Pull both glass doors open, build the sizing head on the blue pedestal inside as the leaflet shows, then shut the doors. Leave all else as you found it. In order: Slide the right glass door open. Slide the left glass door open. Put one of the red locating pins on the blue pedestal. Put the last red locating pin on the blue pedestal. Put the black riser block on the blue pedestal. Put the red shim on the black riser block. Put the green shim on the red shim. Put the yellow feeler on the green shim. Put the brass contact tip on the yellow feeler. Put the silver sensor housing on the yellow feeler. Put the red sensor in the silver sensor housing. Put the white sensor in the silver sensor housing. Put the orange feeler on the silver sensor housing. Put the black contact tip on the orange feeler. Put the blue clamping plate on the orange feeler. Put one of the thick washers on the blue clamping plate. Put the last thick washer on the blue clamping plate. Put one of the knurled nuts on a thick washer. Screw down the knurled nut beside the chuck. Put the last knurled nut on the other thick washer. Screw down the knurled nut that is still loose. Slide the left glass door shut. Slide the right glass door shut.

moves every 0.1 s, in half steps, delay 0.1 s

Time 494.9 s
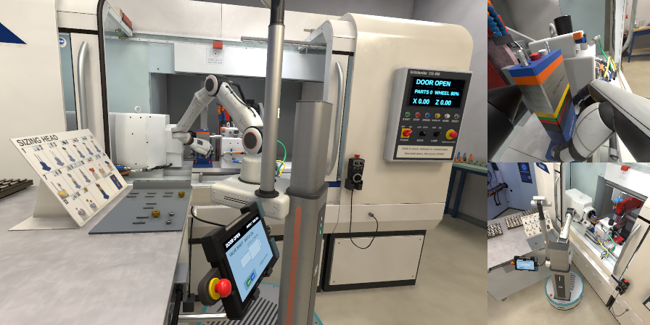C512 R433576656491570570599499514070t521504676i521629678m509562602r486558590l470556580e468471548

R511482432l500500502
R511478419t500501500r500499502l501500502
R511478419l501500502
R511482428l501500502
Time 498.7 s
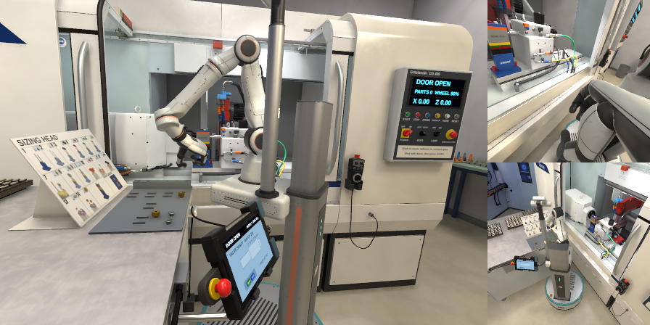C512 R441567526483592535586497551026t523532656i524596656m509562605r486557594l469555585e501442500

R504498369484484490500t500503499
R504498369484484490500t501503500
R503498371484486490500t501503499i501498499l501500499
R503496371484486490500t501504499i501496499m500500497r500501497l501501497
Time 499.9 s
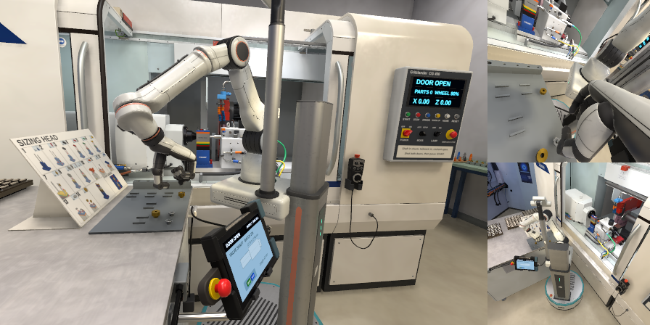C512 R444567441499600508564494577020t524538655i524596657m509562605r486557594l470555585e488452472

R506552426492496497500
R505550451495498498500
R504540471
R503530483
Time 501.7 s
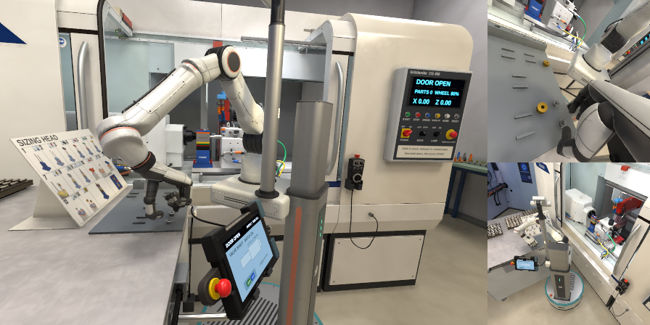C512 R446583422503600504561495579020t524537655i524596657m509562605r486557594l470555585e482463458

R503534505
R503526505
R501516502
R501506502
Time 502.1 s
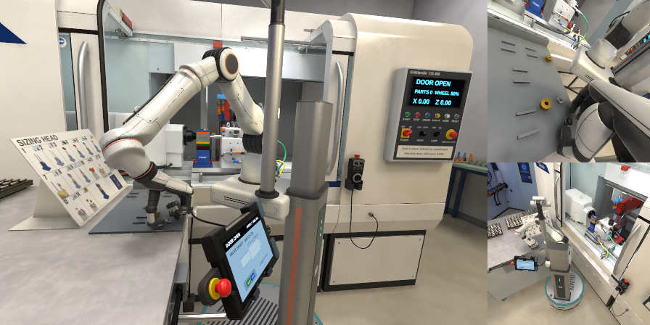C512 R446590423503600504561496579020t524537655i524596657m509562605r486557594l470555585e481465456

hold
hold
hold
R501502502
hold
R501498502
Rt500501501
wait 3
Rt500500499
Rt500501499i500498499
Rt501505500i501495500
Ri501495500
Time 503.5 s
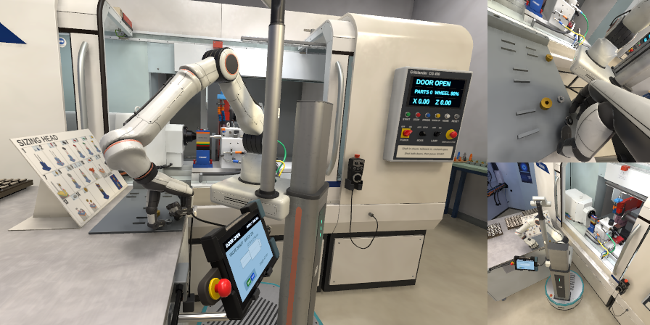C512 R446590423502600503561496579018t524539654i524595656m509562605r486557594l470555585e480465456

Rt500503500i500495500
Rt500502500i501495500
Ri501495500
Rt500502500i501495500
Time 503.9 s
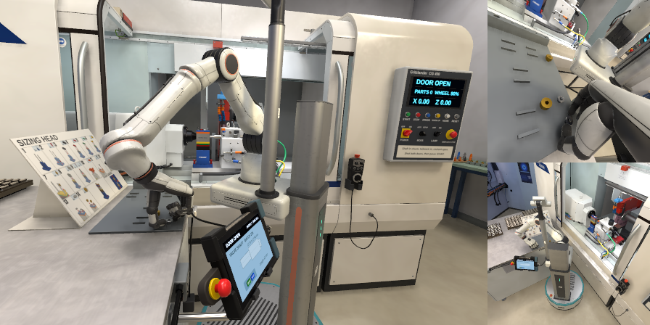C512 R446590423502600503561496579011t525543655i525588657m509562605r486557594l470555585e480465456

R501500502t500498500i500495500
Rt500498500i500495500
Rt500500499i500499500
R498502501t500504499i500498499m500500499r500500499l500500499
Rt500505499i500497498m500499495r500500496l501500496
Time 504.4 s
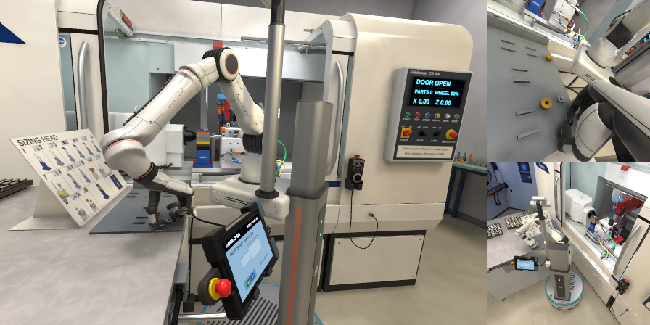C512 R446590423503600503561496579009t525542655i526583657m509562605r486557594l470555585e480465456

Rl501501496
R501500502t501504499i501496498m500500495r500500496l501501496
Ri501496499m500500495r500500496l501501496
Rt500503499r500500496
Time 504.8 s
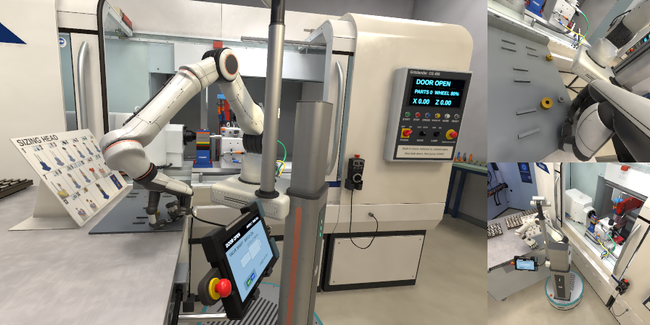C512 R446590423502600503561496579007t524544654i526583656m509561600r486557590l470556580e480465456

Ri500498499m500500496r500501496l500501497
Ri500497499m500501497
Rt500502500i500498500r499502498
Rm500501500r499502500
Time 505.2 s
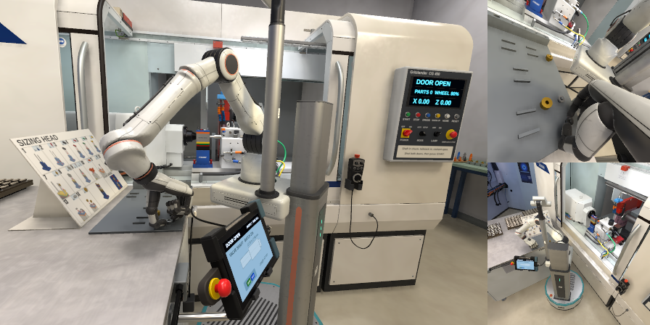C512 R446590423502600503561496579007t524544654i526583656m509562595r487558585l470557576e480465456

Rm500500502r499501501l500500501
Rt500503499i500498499
R501498502m500500501
R501492502t500504499i500497499m500500499r500501499l501500499
R501480502t500502499i500498499
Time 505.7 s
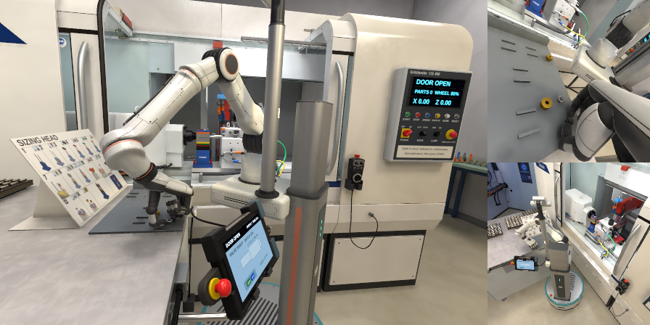C512 R446590423502600503561496579007t524544655i525583657m509562596r486559585l469558577e480465456

R501470502l501500500
R501466502m500500501r500500501
R501468502
R501474502
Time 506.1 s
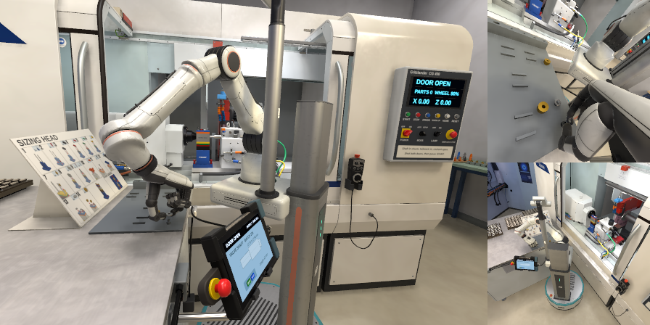C512 R446584423502600503561496579007t524544654i525583657m509562595r486559585l470558577e482463458

R501480502
R501488502
hold
hold
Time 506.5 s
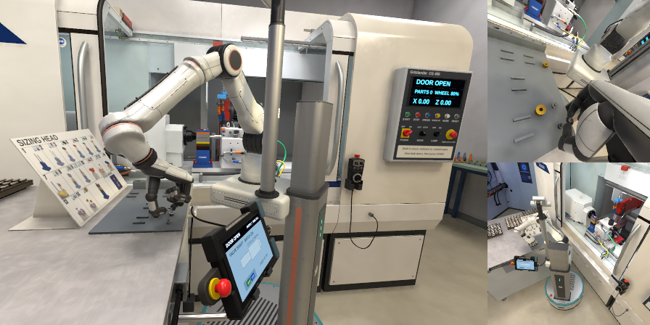C512 R446581423503600503561496579007t524544654i525583657m509562596r486559585l470558577e483461460

hold
R501498502
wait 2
R500480504
R500460509
R497444530
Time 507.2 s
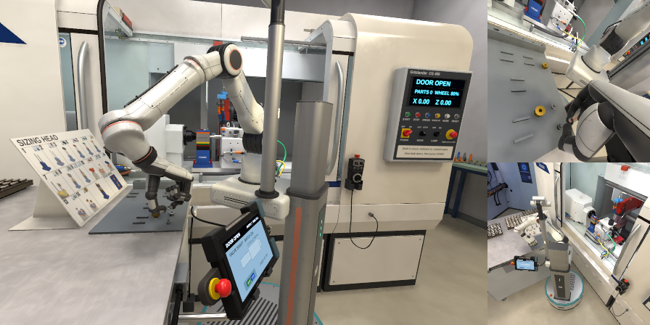C512 R446578423502600503561496579007t524544654i525583657m509562596r486559585l470558577e483461460

R495440558
R493444589
R493456611t501503500
R490462628t501504499i501496498r500500499
